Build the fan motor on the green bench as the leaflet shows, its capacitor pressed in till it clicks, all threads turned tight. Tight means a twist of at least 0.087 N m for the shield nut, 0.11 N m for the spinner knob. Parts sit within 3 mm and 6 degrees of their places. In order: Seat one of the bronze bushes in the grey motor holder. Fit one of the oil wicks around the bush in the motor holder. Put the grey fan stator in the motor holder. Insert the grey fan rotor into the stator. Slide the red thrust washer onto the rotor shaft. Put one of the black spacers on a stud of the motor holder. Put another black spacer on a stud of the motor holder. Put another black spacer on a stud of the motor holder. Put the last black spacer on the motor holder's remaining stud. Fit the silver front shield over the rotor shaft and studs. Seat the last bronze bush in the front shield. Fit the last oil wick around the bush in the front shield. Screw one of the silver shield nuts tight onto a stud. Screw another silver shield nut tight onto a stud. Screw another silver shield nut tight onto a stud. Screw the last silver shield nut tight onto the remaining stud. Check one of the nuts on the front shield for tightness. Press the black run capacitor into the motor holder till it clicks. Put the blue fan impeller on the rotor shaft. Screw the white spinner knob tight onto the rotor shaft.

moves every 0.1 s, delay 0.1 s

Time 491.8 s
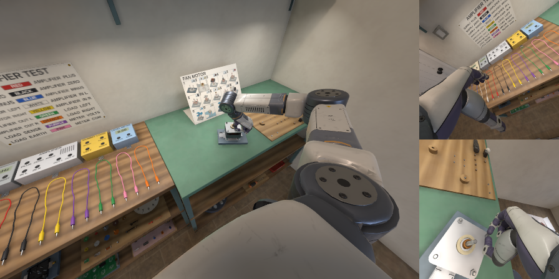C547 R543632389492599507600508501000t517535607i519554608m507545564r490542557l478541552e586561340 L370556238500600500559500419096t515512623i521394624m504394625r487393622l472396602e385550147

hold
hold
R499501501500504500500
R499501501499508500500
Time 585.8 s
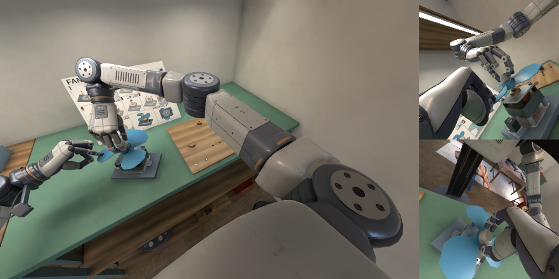C547 R425590331499600498526499404037t515521624i524573626m506573625r490540566l479539560e492548336 L405596326557557559461582458000t521457581i518459622m506456575r490460566l478461560e379597210

R499500501502481499500
R500499502502492499500
hold
Li499501499
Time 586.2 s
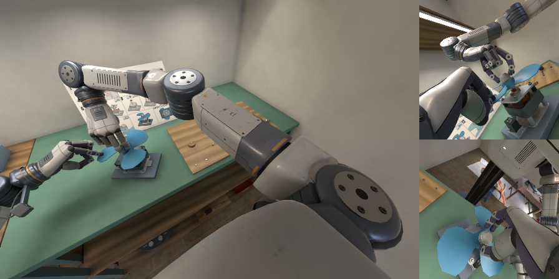C547 R425590331500600500552500414037t515521624i524573626m506573625r490540566l479539560e485544330 L405596326557557559461582458000t521457580i518458622m506456575r490460566l478461560e379597210

hold
Li498500499
Rt500501500i500498500m500499500 Li497499499
Rt500505500i500494500m500495500 Li497498500
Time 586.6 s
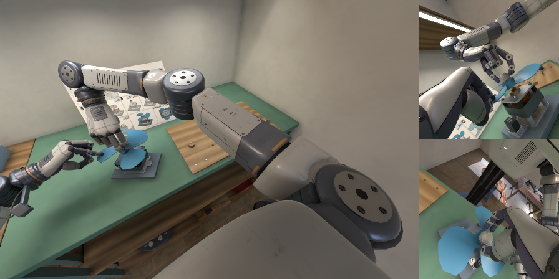C547 R425590331500600500552500414037t515521624i524573626m506573625r490540566l479539560e485544330 L405596325556557559461582458000t521457581i518457623m506456575r490460566l478461560e379597210

Li497498500
R500501500500501500500t500504500i500494500m500495500 Li497498500
Rt500504500i500494500m500495500 Li496497500
R500501500500504500500t500499500i500494500m500495500
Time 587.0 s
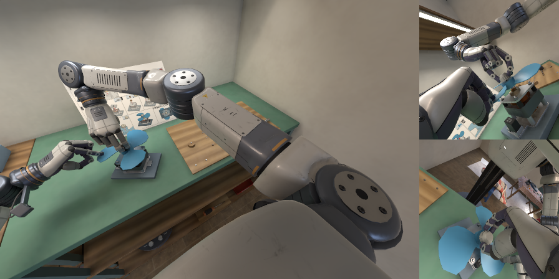C547 R425590331500600500551500414027t515525624i524566626m506568625r490540566l479539560e485544330 L405596325556557559461582458000t521457581i518456623m506456575r490460566l478461560e379597210

R500501500500509500500m500499500 Li496497500
R500502501500521500500t500508498i499497498m500497498r500500499l500500499e517501515 Li496497500
R500503501500535500500t501518496i498495498m500495498r500500497l500500497 Li497499500
R500503501500548500500t502520495i498493497m500493497l501500497e545500532 Li497498500
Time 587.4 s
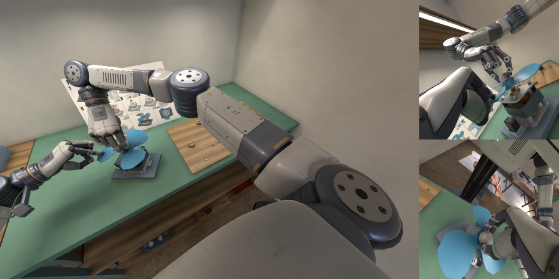C547 R425591331500600501535501407024t515525624i524563625m506566625r490540566l479539559e488544332 L405596325557557559461582458000t521457581i518455624m506456575r490460566l478461560e379597210

R500502500499557500500t502519495i498491498m500491497r500500497e555497534 Li496498500
R500502500499562500500i498490497r500500497l501501497
R500502500499563500500e562486525
R499502501500562500500r500500497 Li496497500
